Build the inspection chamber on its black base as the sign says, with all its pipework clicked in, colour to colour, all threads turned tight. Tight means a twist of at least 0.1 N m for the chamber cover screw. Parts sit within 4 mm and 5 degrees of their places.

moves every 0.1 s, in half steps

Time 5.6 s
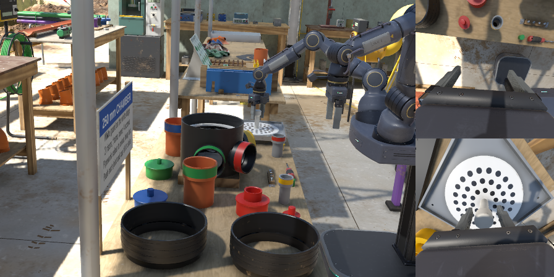C517 R572664869500600500575500566049e632559847 L611608653500600500504500600110e680521676

R502498500500500500460
R502498500500500500465
hold
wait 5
R502482500
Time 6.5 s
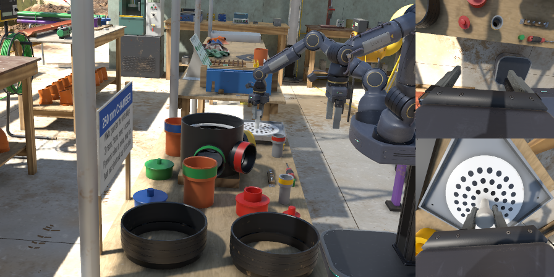C517 R573664870500600500575500566035e632559847 L611608653500600500504500600110e680521676

R502464500
R504444501
R510434499
R531434498
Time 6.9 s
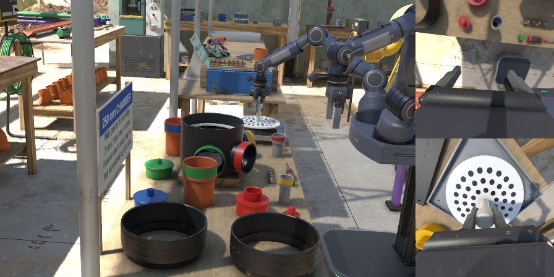C517 R574653870500600500575500566035e635554846 L611608653500600500504500600110e681521676

R553440497
R571440498
R579434495
R577438495
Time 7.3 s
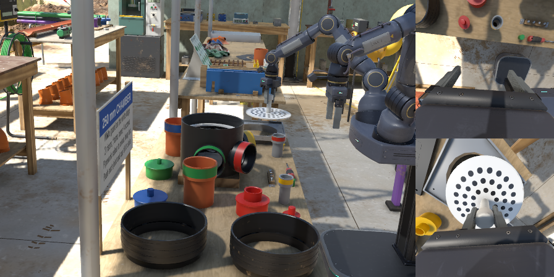C517 R588641869500600500575500566035e647540845 L611608653500600500504500600110e680521676

R567448497
R551462499
R535474499
R518484499
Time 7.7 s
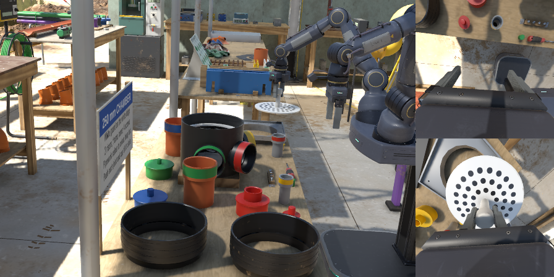C517 R597634869500600500575500566035e657532844 L611608653500600500504500600110e680521676

hold
hold
hold
B502501500
B509506500
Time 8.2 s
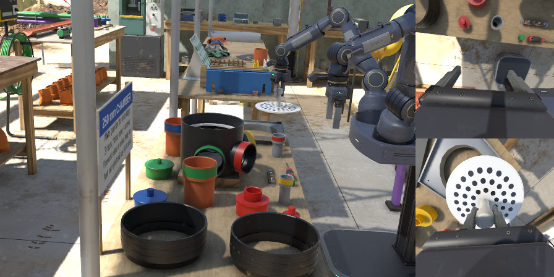C517 R597634868500600500575500566035e658532844 L611608653500600500504500600110e680521675

B518513499
B529520498
B537525498
B544530498
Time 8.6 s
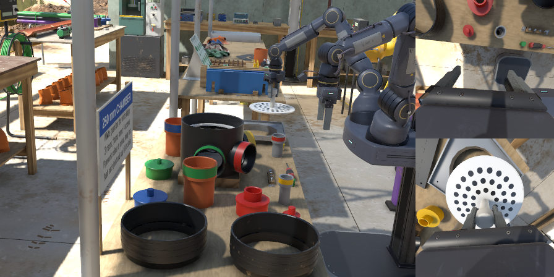C517 R587634862500600500575500566035e647532838 L599608647500600500505500600110e669521669

B550535497
B555538497
B557539497
B558539497
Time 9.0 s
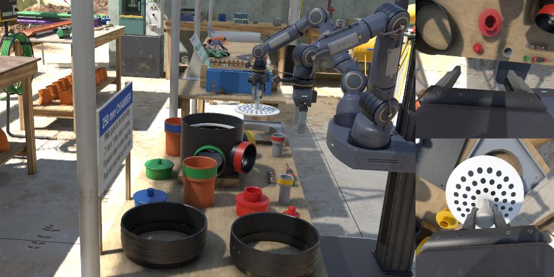C517 R565634849500600500576500565035e626532824 L576608634500600500506500600110e646521655

B557539496
B554537497
B547533497
B542529498
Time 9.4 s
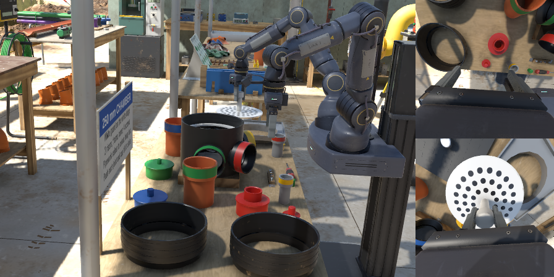C517 R543634836500600500576500565035e604532811 L552608621500600500507500600110e623521642

B535524498
B525517499
B515510499
hold
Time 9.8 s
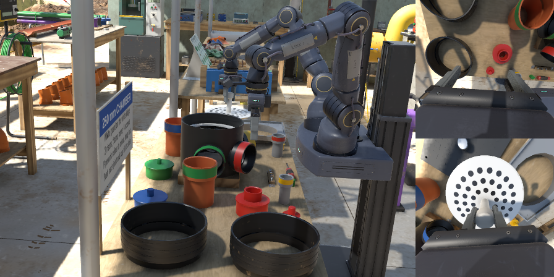C517 R532634830500600500577500564035e593532804 L540608614500600500507500600110e611521635

hold
R502498500
hold
hold
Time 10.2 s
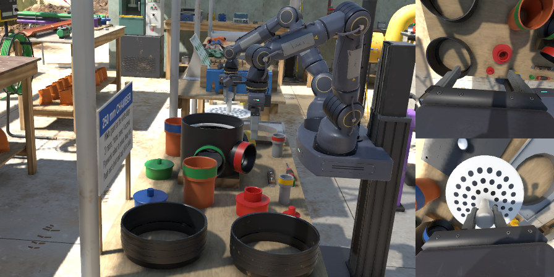C517 R532634830500600500577500564035e592532804 L540608615500600500507500600110e610521635

hold
hold
R500488486500494500500
R496476469498488502500
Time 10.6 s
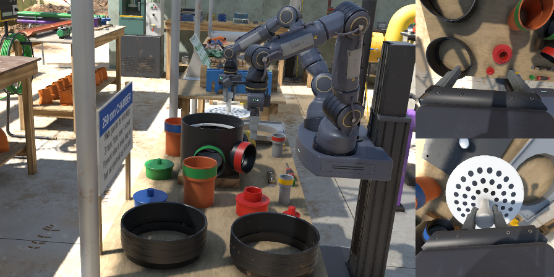C517 R532633828500600500575500566035e592532804 L540608615500600500507500600110e610521635

R491462446498482502500
R491454434496476501500
R489446420496470501500
R486438411494466503500
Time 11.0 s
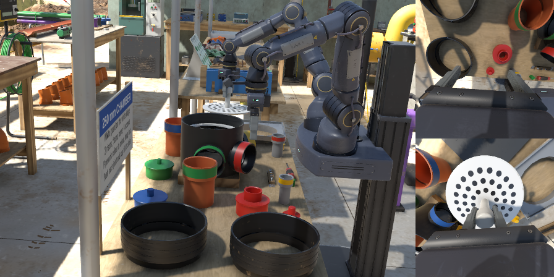C517 R529623814499600497562503579035e596528800 L540608614500600500507500600110e610521635

R485438407495466503500
R483442405496466501500
R484448401496468501500
R482454399496468501500
